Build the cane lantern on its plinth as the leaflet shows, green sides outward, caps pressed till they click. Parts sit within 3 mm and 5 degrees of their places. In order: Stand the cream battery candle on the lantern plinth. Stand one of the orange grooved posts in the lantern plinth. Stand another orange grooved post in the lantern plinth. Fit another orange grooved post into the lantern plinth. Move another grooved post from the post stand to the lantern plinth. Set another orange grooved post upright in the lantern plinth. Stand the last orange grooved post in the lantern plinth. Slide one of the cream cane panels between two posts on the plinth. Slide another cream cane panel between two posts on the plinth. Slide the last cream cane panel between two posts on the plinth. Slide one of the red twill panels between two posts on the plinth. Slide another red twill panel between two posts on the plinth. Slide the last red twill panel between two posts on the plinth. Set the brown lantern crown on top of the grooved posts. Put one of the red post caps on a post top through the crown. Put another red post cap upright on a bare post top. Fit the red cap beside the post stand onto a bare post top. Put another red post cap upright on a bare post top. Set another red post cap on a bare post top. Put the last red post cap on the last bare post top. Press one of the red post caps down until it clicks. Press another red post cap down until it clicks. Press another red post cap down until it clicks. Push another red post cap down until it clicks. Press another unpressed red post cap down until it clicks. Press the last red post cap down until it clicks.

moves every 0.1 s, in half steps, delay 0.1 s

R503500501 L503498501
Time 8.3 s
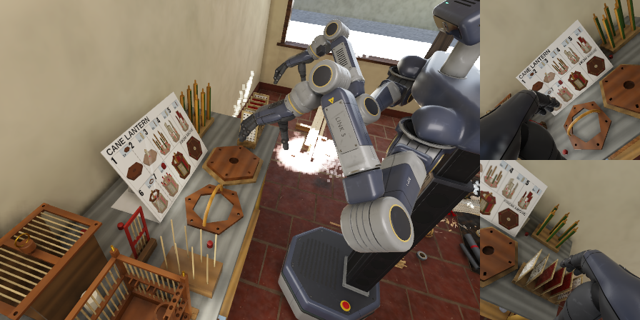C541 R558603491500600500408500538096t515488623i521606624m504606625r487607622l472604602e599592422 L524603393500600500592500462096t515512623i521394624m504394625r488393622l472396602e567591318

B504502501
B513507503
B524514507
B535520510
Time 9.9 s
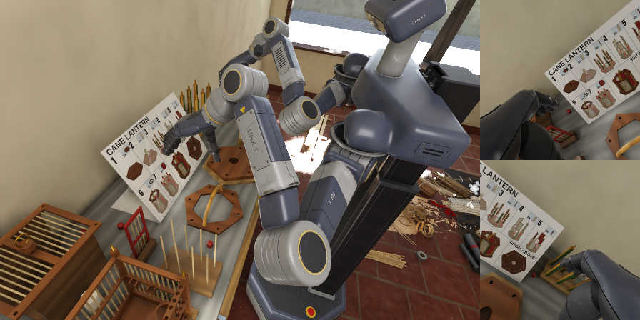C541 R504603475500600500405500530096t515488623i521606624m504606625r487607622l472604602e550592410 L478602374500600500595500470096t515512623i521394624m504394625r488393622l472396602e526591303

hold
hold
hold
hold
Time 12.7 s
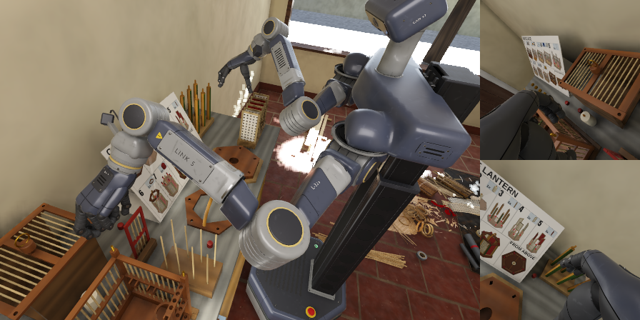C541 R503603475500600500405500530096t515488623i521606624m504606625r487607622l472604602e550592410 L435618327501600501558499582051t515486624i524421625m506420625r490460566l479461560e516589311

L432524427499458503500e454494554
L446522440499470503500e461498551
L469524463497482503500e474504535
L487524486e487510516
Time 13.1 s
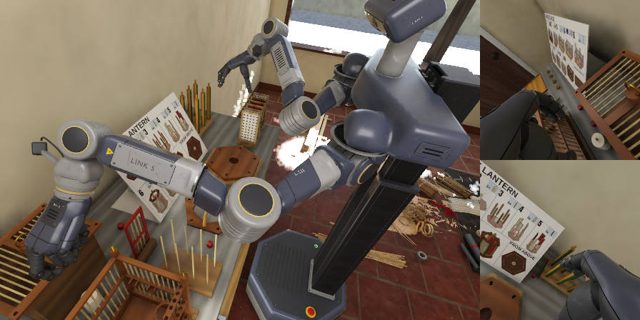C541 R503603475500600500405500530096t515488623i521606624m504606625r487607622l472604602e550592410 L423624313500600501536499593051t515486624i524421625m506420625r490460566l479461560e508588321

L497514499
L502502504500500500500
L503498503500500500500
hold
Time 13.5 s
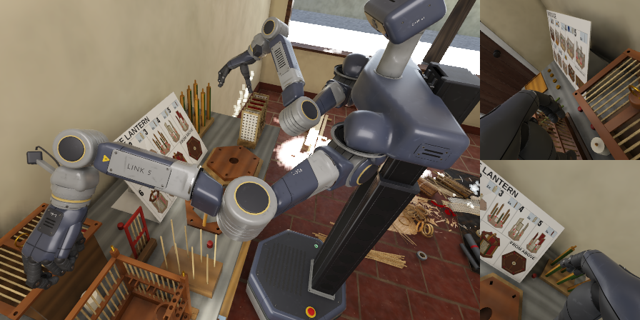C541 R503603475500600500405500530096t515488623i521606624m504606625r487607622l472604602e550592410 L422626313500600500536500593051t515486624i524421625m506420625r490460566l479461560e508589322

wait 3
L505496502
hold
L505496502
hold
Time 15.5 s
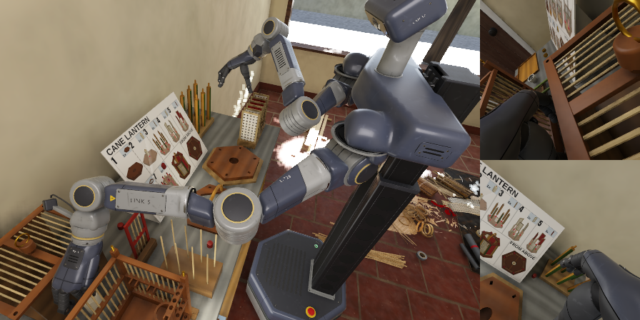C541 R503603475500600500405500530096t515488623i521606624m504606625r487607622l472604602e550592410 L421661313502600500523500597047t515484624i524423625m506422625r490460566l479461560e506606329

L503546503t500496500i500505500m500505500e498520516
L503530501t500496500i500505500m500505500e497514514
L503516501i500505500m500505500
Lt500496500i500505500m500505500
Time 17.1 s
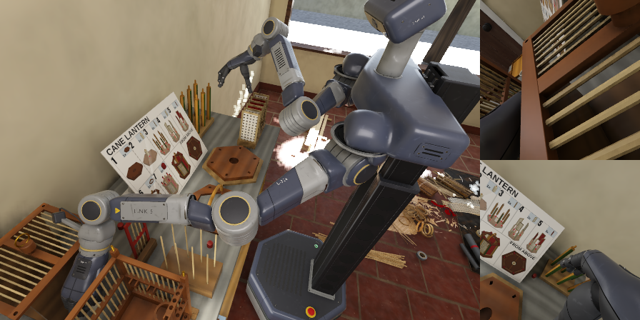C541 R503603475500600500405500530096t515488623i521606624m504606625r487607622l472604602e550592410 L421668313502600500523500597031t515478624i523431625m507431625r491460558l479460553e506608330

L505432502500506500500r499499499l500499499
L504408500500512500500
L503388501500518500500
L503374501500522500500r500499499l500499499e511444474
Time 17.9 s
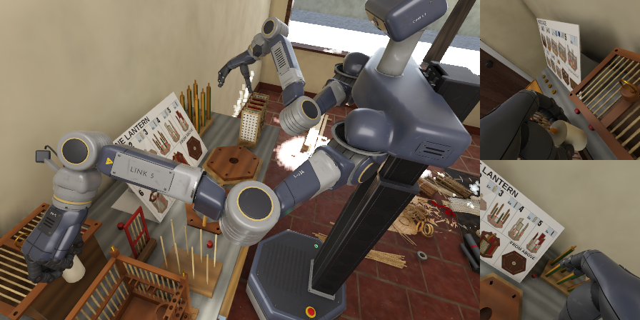C541 R503603475500600500405500530096t515488623i521606624m504606625r487607622l472604602e550592410 L422623314501600499548500588031t515478624i523431625m507431625r490458556l478458551e509590320

L537398556500538500500
L550436583500542500500
L563480603502544499500
L568516610502548499500e524524470
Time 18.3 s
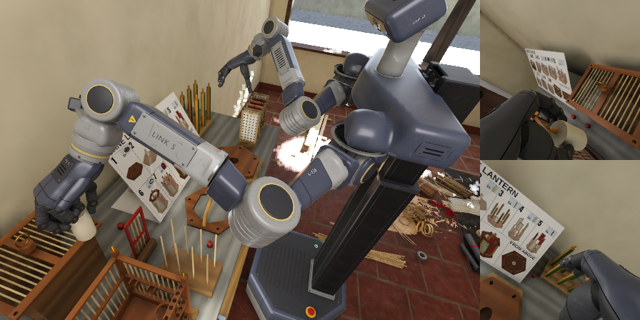C541 R503603475500600500405500530096t515488623i521606624m504606625r487607622l472604602e550592410 L430605328501600498572501570031t515478624i523431625m507431625r490458556l478458551e514582314

L568536608501552497500
L568544608501554497500
L568544608502556499500e511546489
L568544610502560499500e509542492
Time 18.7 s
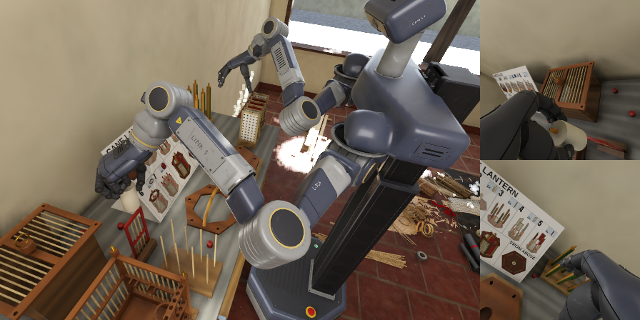C541 R503603475500600500405500530096t515488623i521606624m504606625r487607622l472604602e550592410 L444613351500600498593501536031t515478624i523431625m507431625r490458556l478458551e519589309

L568546608502560499500e506542498
L566546609502560499500e500540504
L566546609502560499500e494538511
L567544611501558497500i500505499r500499500e487536516
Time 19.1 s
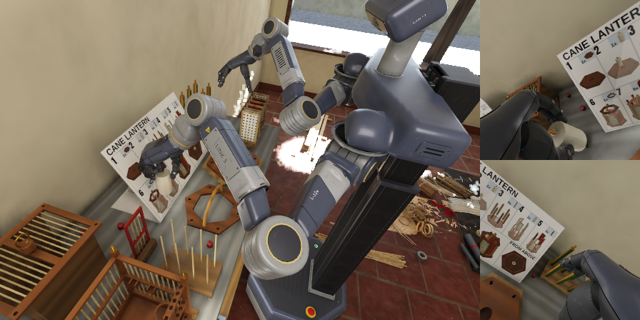C541 R503603475500600500405500530096t515488623i521606624m504606625r487607622l472604602e550592410 L460624378499600498599501486030t516477624i523433625m507431625r490458556l478458551e520599309

L566544609501554497500e480534526
L567542606502552499500e477532534
L567542606500550500500e473528538
L567542606500546500500e468522546
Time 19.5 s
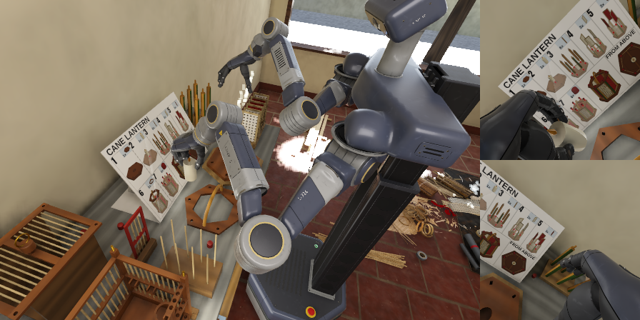C541 R503603475500600500405500530096t515488623i521606624m504606625r487607622l472604602e550592410 L474634401499600498585500448030t516477624i524433625m507431625r490457556l478458551e515605315

L567542606502542499500e466522553
L567542606502538499500e465522561
L567544606502534499500e465520571
L565542607501530502500e465520582
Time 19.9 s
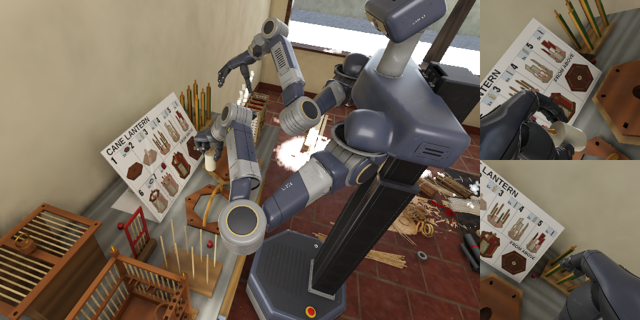C541 R503603475500600500405500530096t515488623i521606624m504606625r487607622l472604602e550592410 L486642422499600498569499427030t516477624i524433625m507431625r490457556l478458551e509609325

L567542606501528502500e469520585
L566542604500524500500e474518592
L563542602500522500500t500486497m499508497e481518593
L555540588502518499500e491520582
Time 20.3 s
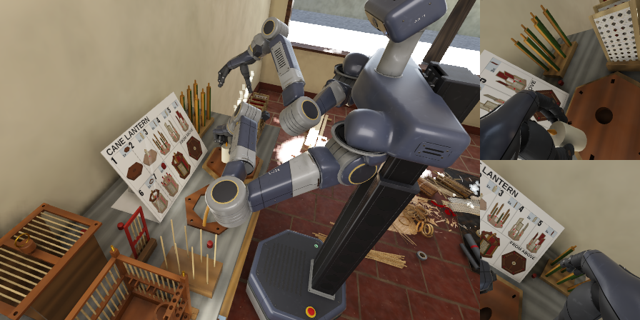C541 R503603475500600500405500530096t515488623i521606624m504606625r487607622l472604602e550592410 L500652445498600498553499415030t516477624i524433625m507431625r490457556l478458551e501612344

L544538568502514499500e499520564
L525536539e502516536
L511532515503502501500
L503518503
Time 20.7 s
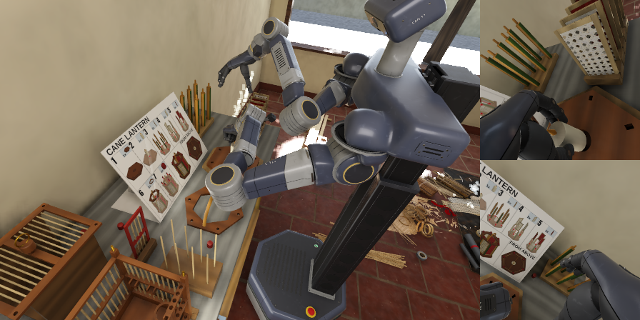C541 R503603475500600500405500530096t515488623i521606624m504606625r487607622l472604602e550592410 L508661458498600499545499411030t515477624i524433625m506431625r490457556l478458551e501617359

L502504499
L502498499500500500500
L502498499
hold
L500504500
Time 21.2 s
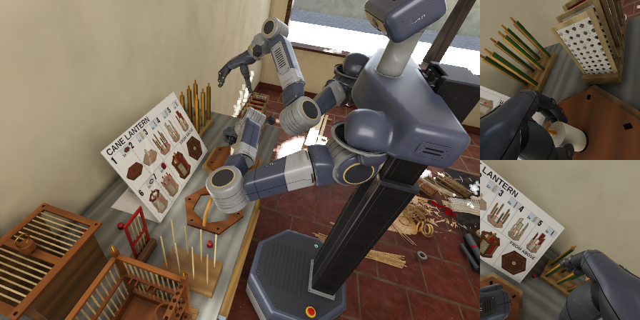C541 R503603475500600500405500530096t515488623i521606624m504606625r487607622l472604602e550592410 L508662458498600499545500411030t515477624i524433625m506431625r490457556l478458551e501618358

L499508503
L499510503
L501510502
L502510499
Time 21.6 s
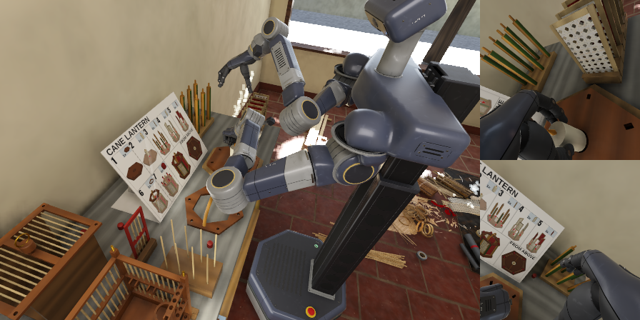C541 R503603475500600500405500530096t515488623i521606624m504606625r487607622l472604602e550592410 L508664458499600499545500411030t515477624i524433625m506431625r490457556l478458551e501618358

L502510499
L503510501
L503510501499500503500
L504510500
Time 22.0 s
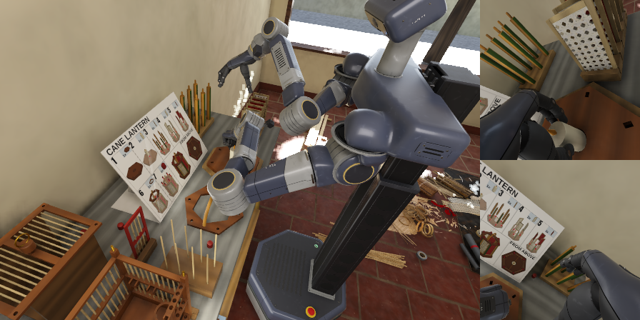C541 R503603475500600500405500530096t515488623i521606624m504606625r487607622l472604602e550592410 L507666458498600499545500411030t515477624i524433625m506431625r490457556l478458551e502620358

L504508500500500504500
L504508500
L504506500
L502504499501500502500
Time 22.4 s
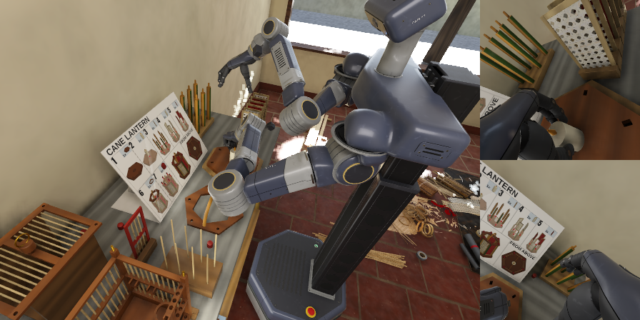C541 R503603475500600500405500530096t515488623i521606624m504606625r487607622l472604602e550592410 L508668458496600499545501411030t515477624i524433625m506431625r490457556l478458551e502621359

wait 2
L503502501t500491498i499503499m500505498
Lt500498500i500501500m500501500
Lt500501500i500499500m500499500
L502502499t500502500i500497500m500498500
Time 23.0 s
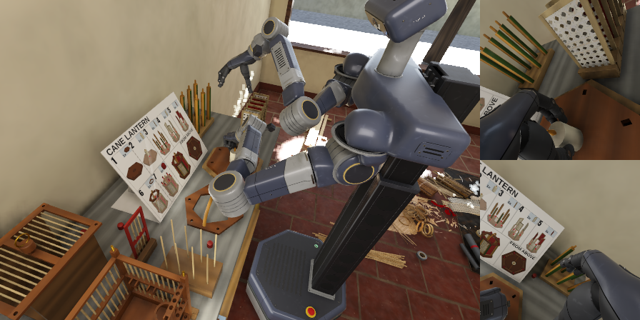C541 R503603475500600500405500530096t515488623i521606624m504606625r487607622l472604602e550592410 L508669458495600499545501411032t515479624i524433625m506430625r490457556l478458551e503622358

Lt500503500i500496500m500497500
Lt500505500i500493500m500494500r500501501l500500501
Lt500506500i500492500m500493500r500503503l501502503
Lt500504500i500493500r500503504l500501503
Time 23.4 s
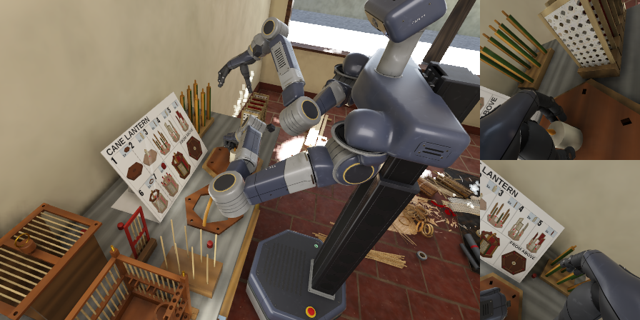C541 R503603475500600500405500530096t515488623i521606624m504606625r487607622l472604602e550592410 L508669458495600499545501411044t515483624i524425625m506424625r490458557l478459552e503622358

Lr500501506l500502505
L502500499r500500504l500501503
Lr500501503l500500503
Lm501500500r500500502l501500502
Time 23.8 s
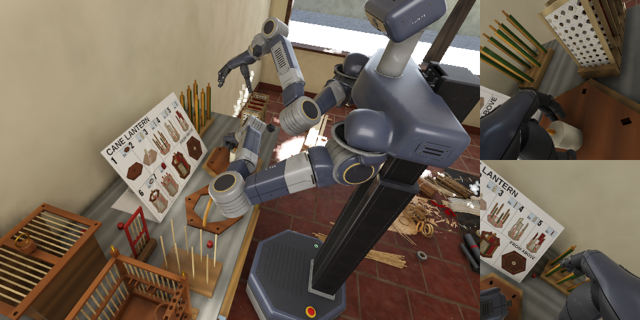C541 R503603475500600500405500530096t515488623i521606624m504606625r487607622l472604602e550592410 L508670458495600499545501411049t515485624i524422625m506421625r490460563l478461557e503622358

Lr500500502
Lr500500502l500500501
L500488500r500500502l500500501
L499466498
L483460486e489472485
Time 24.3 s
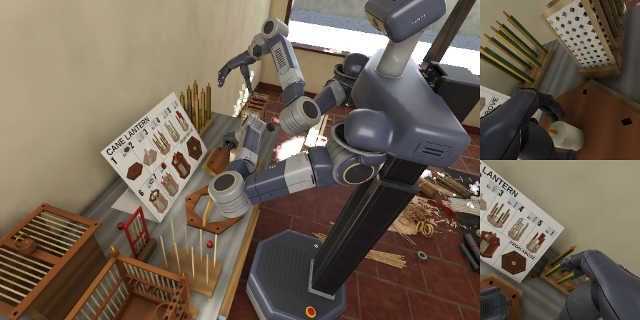C541 R503603475500600500405500530096t515488623i521606624m504606625r487607622l472604602e550592410 L507666458495600499545501411049t515485624i524421625m507421625r490460566l478461559e502621358

L457470466
L435472449
L422466440
L426458443
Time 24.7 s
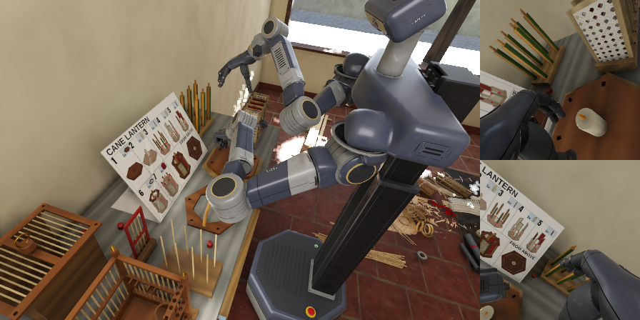C541 R503603475500600500405500530096t515488623i521606624m504606625r487607622l472604602e550592410 L497660449495600499545501411049t515485624i524421625m507421625r490460566l479461559e502616350

L442452455e501466456
L461456471
L475466482
L487480490
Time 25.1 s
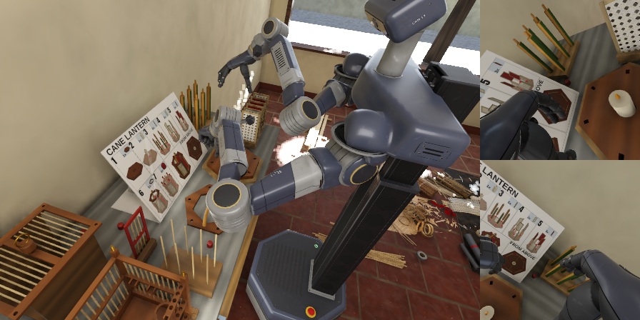C541 R503603475500600500405500530096t515488623i521606624m504606625r487607622l472604602e550592410 L484650440495600499545502411049t515485624i524421625m507421625r490460566l479461559e502609339

L496492495
hold
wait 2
L503498501
L498492494502498499500
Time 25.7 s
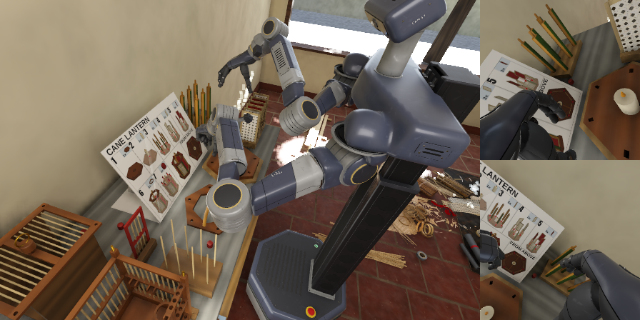C541 R503603475500600500405500530096t515488623i521606624m504606625r487607622l472604602e550592410 L483650439495600499545501411049t515485624i524421625m507421625r490460566l479461559e502609338

L490484481504494498500
L483474464506492498500
L476464449507488497500e522510456
L471454432510484498500e531516450
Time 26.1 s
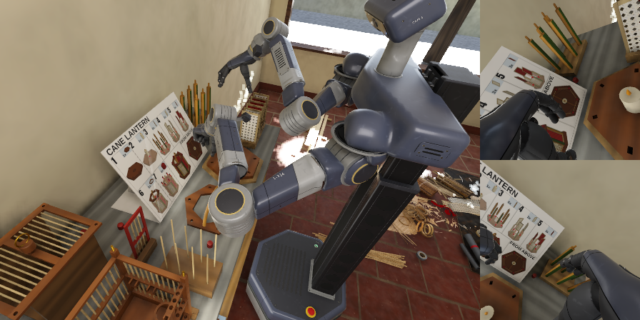C541 R503603475500600500405500530096t515488623i521606624m504606625r487607622l472604602e550592410 L481646435497600501548503412049t515485624i524421625m507421625r490460566l479461559e504609334

L469446417512482497500e541520437
L467438403513480499500e547514432
L471434391513480501500e557516430
L479430379515478505500e567520432
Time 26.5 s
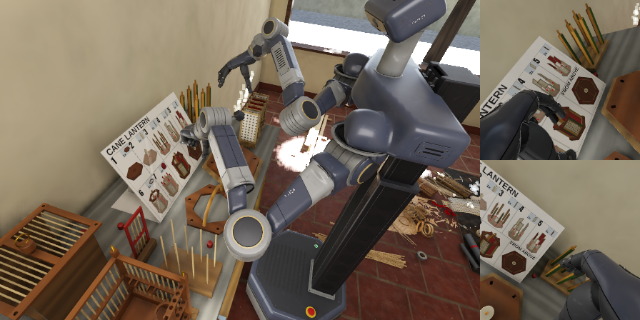C541 R503603475500600500405500530096t515488623i521606624m504606625r487607622l472604602e550592410 L473633414497599511561511422049t515485624i524421625m507421625r490460566l479461559e516614317

L489430372514478507500e575520436
L499430370512478508500e578518443
L510434370509478511500e579516451
L520440374507478512500e579516460
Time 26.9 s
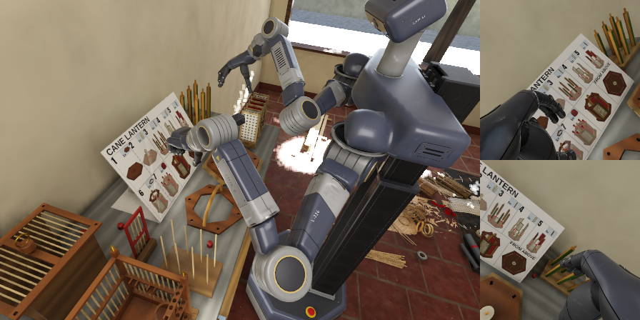C541 R503603475500600500405500530096t515488623i521606624m504606625r487607622l472604602e550592410 L470618386488597521572523435049t515485624i524421625m507421625r490460566l479461559e534618304

L529446383505480511500
L534452396503482512500
L536458411501482513500
L537466428500486511500
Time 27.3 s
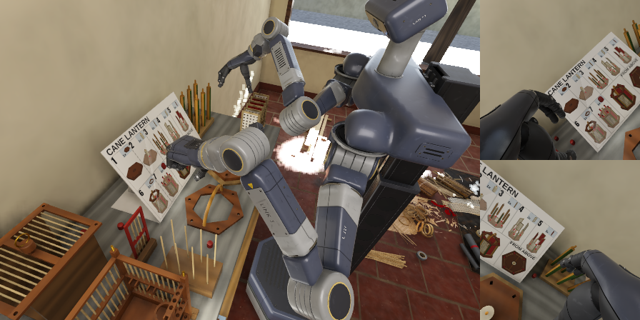C541 R503603475500600500405500530096t515488623i521606624m504606625r487607622l472604602e550592410 L476606361475594522579533448049t515485624i524421625m507421625r490460566l479461559e551622298

L533476445499490507500
L524484464498492505500
L516490480497494503500
L508494492
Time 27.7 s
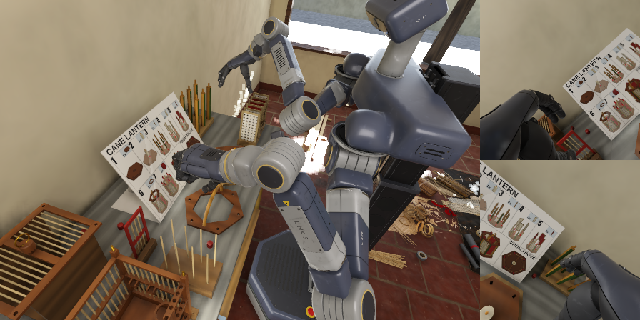C541 R503603475500600500405500530096t515488623i521606624m504606625r487607622l472604602e550592410 L482602350468593519580537454049t515485624i524421625m507421625r490460566l479461559e558623297

hold
hold
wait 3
L503498503
hold
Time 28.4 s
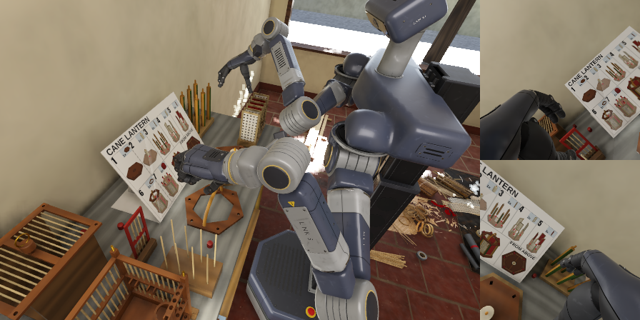C541 R503603475500600500405500530096t515488623i521606624m504606625r487607622l472604602e550592410 L482601349468593518581537454049t515485624i524421625m507421625r490460566l479461559e558623297

hold
hold
R503492501e500494500 L503492503e502492499
R503478501e500480500 L503478503e502478499
R503462503e500464500 L503462501e500464500
